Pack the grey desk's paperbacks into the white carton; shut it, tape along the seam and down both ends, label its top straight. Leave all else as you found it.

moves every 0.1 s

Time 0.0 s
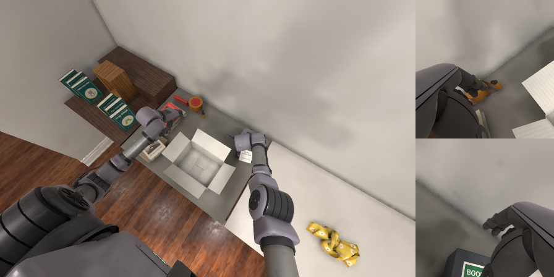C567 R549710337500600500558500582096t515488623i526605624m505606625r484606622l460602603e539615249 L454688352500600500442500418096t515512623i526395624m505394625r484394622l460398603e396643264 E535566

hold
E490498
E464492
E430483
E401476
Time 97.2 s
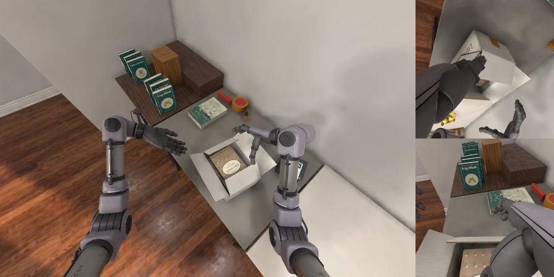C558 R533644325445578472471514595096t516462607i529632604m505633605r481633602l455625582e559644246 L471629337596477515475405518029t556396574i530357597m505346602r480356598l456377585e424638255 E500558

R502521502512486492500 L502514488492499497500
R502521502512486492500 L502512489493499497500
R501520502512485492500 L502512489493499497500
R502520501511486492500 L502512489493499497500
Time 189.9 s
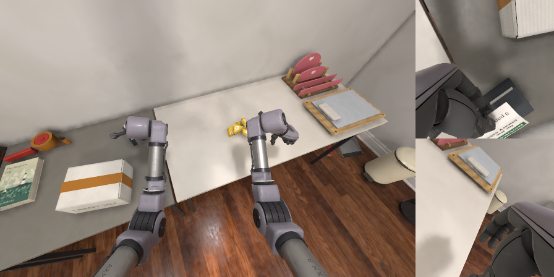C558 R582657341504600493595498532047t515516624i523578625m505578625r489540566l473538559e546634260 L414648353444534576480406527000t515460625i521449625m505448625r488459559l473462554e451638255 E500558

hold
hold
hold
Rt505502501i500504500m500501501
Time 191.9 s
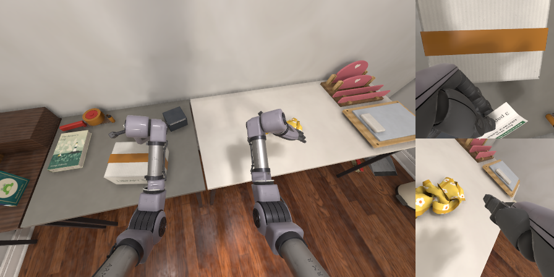C558 R582657341504600493595498532029t556604574i530641600m505655601r480645598l456622585e546634260 L414647353444534576480406527000t515460625i521449625m505448625r488459559l473462554e451638255 E500558

Rm500499501 B469548550
Li500503499m500503498l500499499 B475539541
B482527529
B490514516
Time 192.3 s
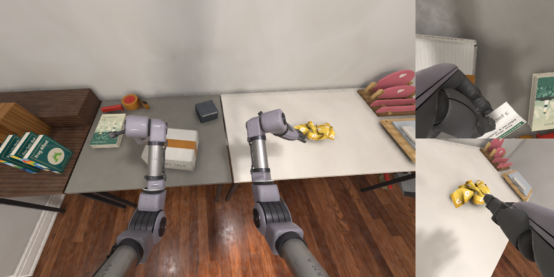C558 R582657341504600493595498532028t555604574i530641600m505654602r480645598l456622585e546634260 L414647353444534576480406527000t515460625i521448626m505448625r488459559l473461553e452638256 E500558

hold
hold
hold
hold
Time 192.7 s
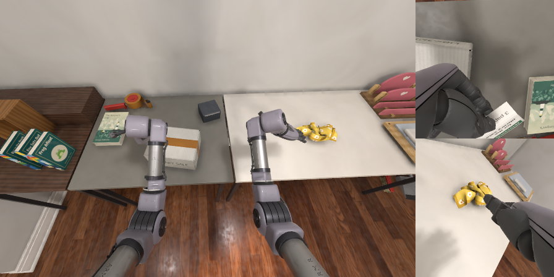C558 R583657341505600493595498532028t555604574i530641600m505654602r480645598l456622585e546634259 L414647353444534576480406527000t515460625i521448626m505448625r488459559l472461553e451638255 E500558

hold
hold
hold
R498502500499498501500 L501502499502494496500
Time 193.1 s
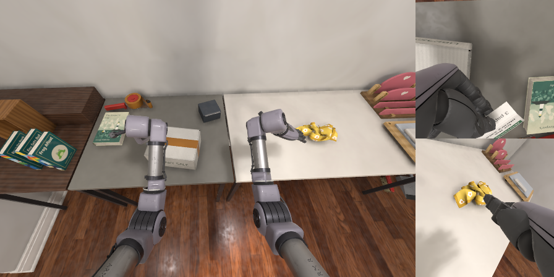C558 R582657341504600493595498532028t555604574i530641600m505654602r480645598l456622585e546634260 L414647353444534575480406527000t515460625i521448626m505448625r488459559l472461553e451638256 E500558

R496504500497496502500 L501503499503487491500
R496504500497494503500 L502504499504484489500
R496503500497494503500 L502504499504484488500
R496504500497494502500 L502505498504484488500
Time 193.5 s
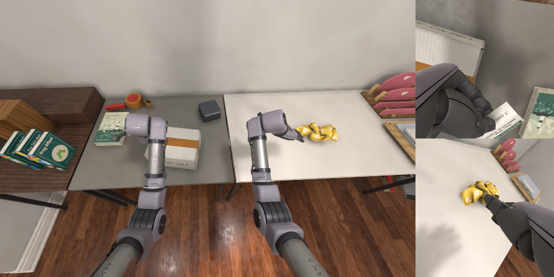C558 R581658341502599490592502538028t555604574i530641600m505654602r480645598l456622585e546634259 L415649352435539565463409517000t515460625i521448626m505448625r488459559l472461553e451637257 E500558

R495505499497495502500 L502504497504483489500
R495504500497495503500 L502504498504483489500
R495504500497495503500 L504504498504484489500
R496503500497494502500 L504504498503484489500
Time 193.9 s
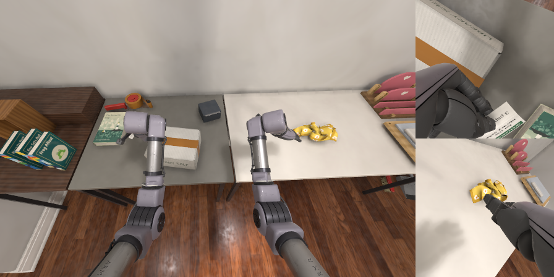C558 R579660341499599485589508545028t555604574i530641600m505654602r480645598l456622585e546634260 L415651351428547551446416501000t515460625i521448626m505448625r488459559l472461553e450636259 E500558

R495504499497494502500 L504504498503484490500
R495504499497494503500 L503503498503483490500
R495504500497494503500 L505503498502483490500
R496503500498494503500 L505503498502483490500
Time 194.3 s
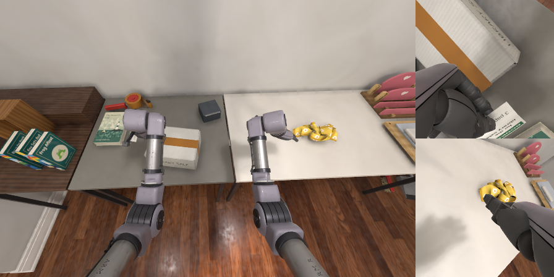C558 R577662340497598481585513552028t555604574i530641600m505654602r480645598l456622585e546634260 L417652349425556535437424484000t515460625i521448626m505448625r488459559l472461553e450634260 E500558

R496503500498494502500 L506503498502483490500
R495504499497494502500 L506503498502483489500
R495504500497495502500 L506503498502483490500m500502500
R495503500498495503500 L506503499502482490500
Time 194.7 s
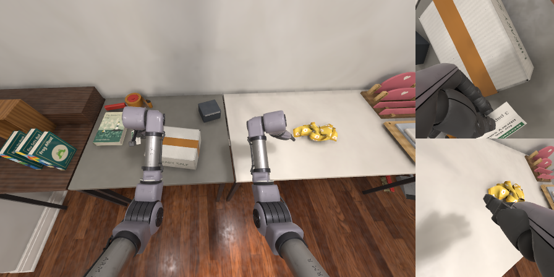C558 R575663340496597477580517558028t555604574i530641600m505654602r480645598l456622585e546634260 L419654348427566518432435466000t515460625i521448626m505448625r488459559l472461553e449633262 E500558

R495503500498494503500 L507503499501483490500
R496503499498494503500 L507502498501483490500
R495503500498494502500 L507501498501483491500
R495502500498494502500 L507501499501482491500
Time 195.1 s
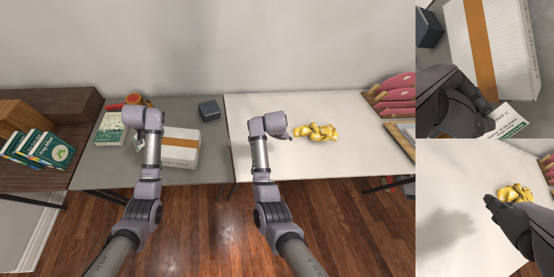C558 R573664340494596474574522564028t555604574i530641600m505654602r480645598l456622585e546634259 L423655347434575502435444448000t515460625i521448626m505448626r488459559l472461553e449632263 E500558

R495503500498494502500 L507501499501482491500
R495503499498494503500 L507501500500482491500
R495503499498494503500 L508501500500482491500
R495503499498494503500 L508501500500482491500
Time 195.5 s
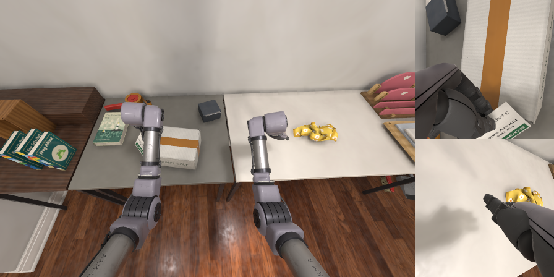C558 R570666340493595470567527569028t555604574i530641600m505654602r480645598l456622585e546634259 L426656346446583487444452432000t515460625i521448626m505448626r488459559l472461553e448630265 E500558

R496502500498493502500 L508500499500482491500
R495502500498493502500 L508500500499482491500
R495502500498494502500 L508500500499482492500
R495503500498494502500 L508499501499482492500
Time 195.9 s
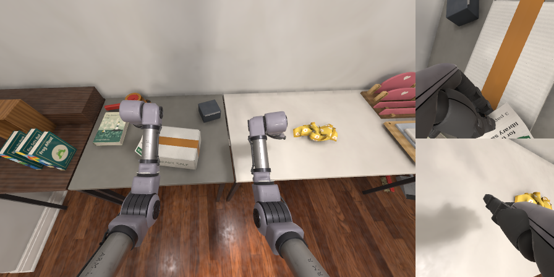C558 R569666340493594467560530574028t555604574i530641600m505654602r480645598l456622585e546634260 L430656345460588475455457421000t515460625i521448626m505448626r488459559l472461553e447629266 E500558

R495503499499494503500 L509498501499482492500
R495502499499494503500 L509498501499482492500
R495502499499494502500 L509499501499482492500
R495502500498493502500 L508499501498481492500
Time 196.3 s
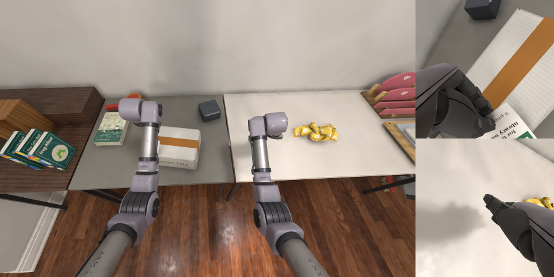C558 R566667339493593465552534579028t555604574i530641600m505654602r480645598l456622585e546634259 L434656345480591465474460412000t515460625i521448626m505448626r488459559l472461553e447627267 E500558

R495503500498493502500 L507498502497481493500
R495502500499493503500 L508497503497481493500
R495502499499494503500 L508497503498481493500
R495502499499494502500 L508498502498482493500
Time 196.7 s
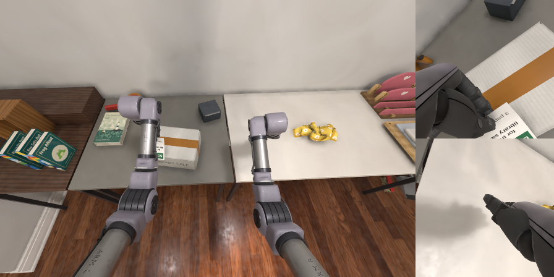C558 R564668339493592462542537583028t555604574i530641600m505654602r480645598l456622585e546634259 L438655346499591458495458409000t515460625i521448626m505448626r488459559l472461553e446626269 E500558

R495502499499494502500 L507497502497482493500
R495502500499493503500 L507496503497482493500t502493498m500503498
R495502500499493503500 L507496504497481493500
R495502500499494502500 L506497503497481494500
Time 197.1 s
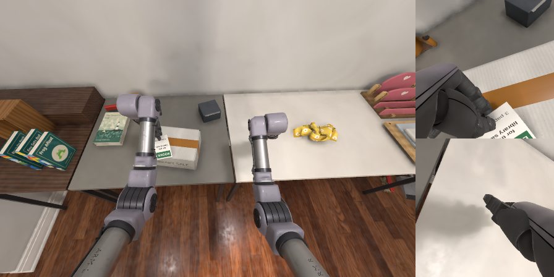C558 R562669339494591460533540586028t555604574i530641600m505654602r480645598l456622585e546634260 L442654347520588457514454412000t515460625i521448626m505449625r488459559l472461553e446624270 E500558

R495501499500494502500 L506496503496481494500
R495501499500493502500 L506496504496481494500
R495502499499493502500 L506496504496481494500
R495502500499493503500 L505496504496482494500
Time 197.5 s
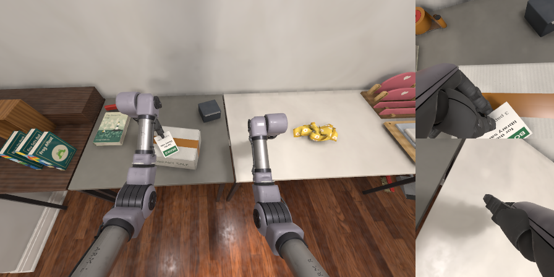C558 R560670338495591459524541588028t555604574i530641600m505654602r480645598l456622585e546634259 L445652348538583460532447421000t515460625i521448626m505449625r488459559l472461553e445623271 E500558

R495501500500494503500 L504496504495482494500
R495501500500494502500 L505496504495481494500
R495502499499493502500 L505496504495481495500
R495502499499493502500 L504496504495482495500
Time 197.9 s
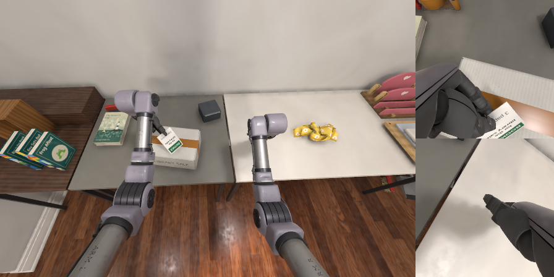C558 R558670338496591458514542590028t555604574i530641600m505654602r480645598l456622585e546634259 L448650350555577467547439436000t515460625i521448626m505449625r488459559l472461553e444621273 E500558

R495501500500494503500 L504496505495482495500
R495501500500494503500 L503496505494481495500
R495501500500493502500 L503496504494481495500
R495501500500493502500 L503496504494481496500
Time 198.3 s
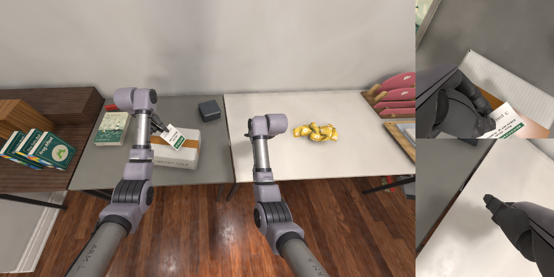C558 R556671338496590457505543590028t555604574i530641600m505654602r480645598l456622585e546634260 L450648352566571475556432453000t515460625i521448626m505449625r488459559l472461553e444619274 E500558

R494501499500493503500 L503496504494482496500
R495501499500493503500 L502496504494482496500
R495501500501493502500 L501496504494483496500
R493501500501491503500 L500498503494486497500
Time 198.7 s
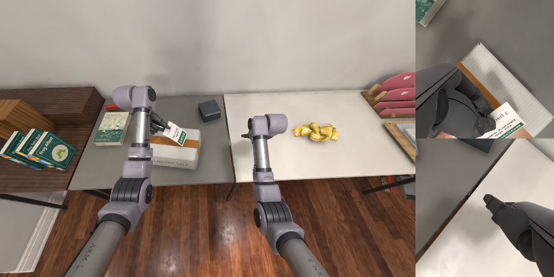C558 R554671338498590457493542590028t555604574i530641600m505654602r480645598l456622585e546634260 L451646355576565489561425477000t516460625i521448626m505449625r488459559l472461553e443618275 E500558

R491501499501488504500 L499499502495489497500
R490501499501486505500 L499501501497494498500
R488502499502484506500 L498502500498497498500
R486502499503482506500 L497503499
